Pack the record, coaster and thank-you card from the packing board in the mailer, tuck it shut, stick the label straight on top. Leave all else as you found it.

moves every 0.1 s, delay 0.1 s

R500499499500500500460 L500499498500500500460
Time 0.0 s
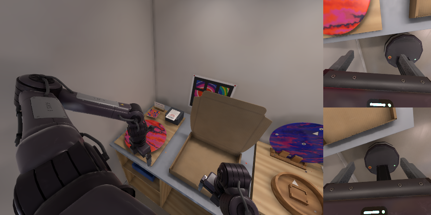C539 R552650289500600500571500429110e547627204 L475659341500600500571500429110e415549325 E545539

R503502500503499498460 L502500497497501497460
R507505503506498495460 L506500495493504493460
R513511506512497490500 L511500491488507487500
R521516511519495485500 L516500488482509481460
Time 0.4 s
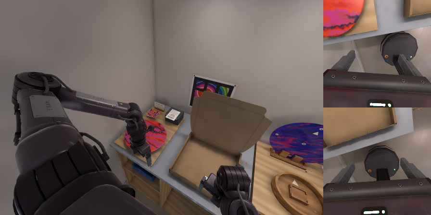C539 R554651291506600507572501431107e549627202 L477659340508599492567489427097e415547324 E545539

R528520510524493483460 L518499487479511478460
R532522505526490482460 L518498486479511477460
R536522494527487483467e570470448 L518498485479510476460
R541521479526485485500e557462440 L517498485478508475473
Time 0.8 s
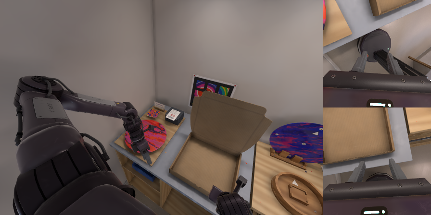C539 R566661294527586542581503441050e570624186 L485659335535585459544447428040e415550325 E545539

R542515465523485487500 L517498484479503474500
R538507455519486490500 L518498483481496473500
R531500454514487493500 L514499486485489476500
R524496461509490496500 L509501490490485483500e491502490
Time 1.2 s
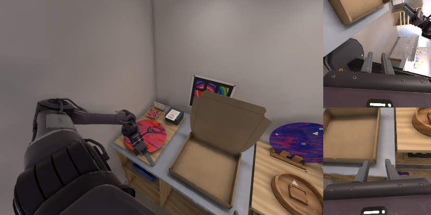C539 R583666279528564572592504461038e589606159 L492659329562549439516416448020e416569324 E545539

R520494466507492498500 L507501493493483488500e488495491
R518494467505493498500 L506500494494482489500e487497488
R518491467504494498500 L505500495495481491500e487500486
R517489467504494499500 L504500496496479493500
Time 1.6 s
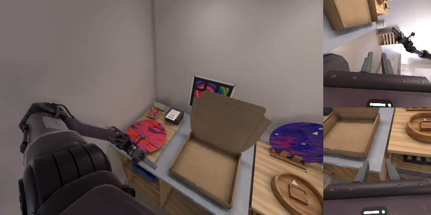C539 R592664264520556581596503473038e595588146 L495660326584529453510408461020e411569320 E545539

R518487465503493499500 L504501496497477494500
R521482458501491498500 L503502496496472493500
R523476454499489498500 L502502497495468492500
R520475458497489499500 L500503498495466492500
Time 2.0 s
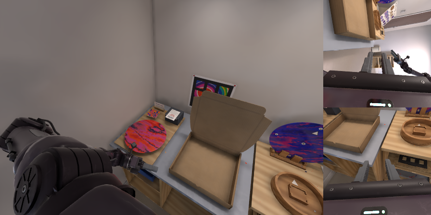C539 R601657247511553584599502486038e598567139 L496661325598518487513405471020e404574308 E545539

R517479466496490499500 L499504498495466492500
R512485478497492499500 L498504498495466492500e497531435
R507491488498495500500 L497505497495466492500e505530434
R503496495 L496505496495466492500e514529432
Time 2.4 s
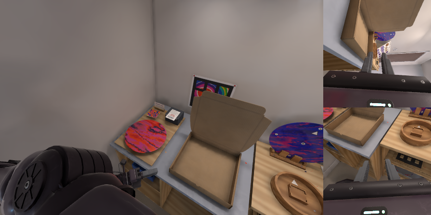C539 R608649235501557582600500499038e598545139 L496663325593507537513402486020e399587281 E545539

L495505496495467492500e523528433
L494506496496468492500e530526437
L494506495496470493500e534522444
R499499500 L495504496497478494500
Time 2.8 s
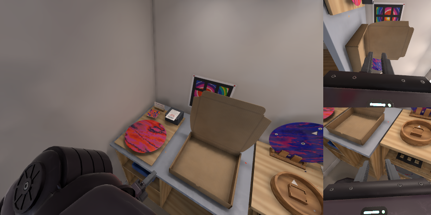C539 R608648234500557582600501500038e598543139 L493666323565501576505400497020e407599253 E545539

L496502498498487496500
L497501500499494498500
hold
hold
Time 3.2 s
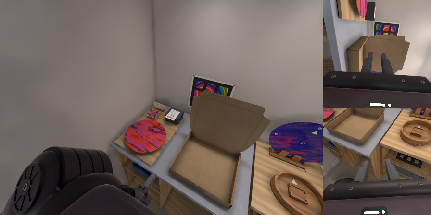C539 R608648234500557582600501500038e597543139 L492667323550500587500400500020e416603241 E545539

R499499500
hold
hold
hold
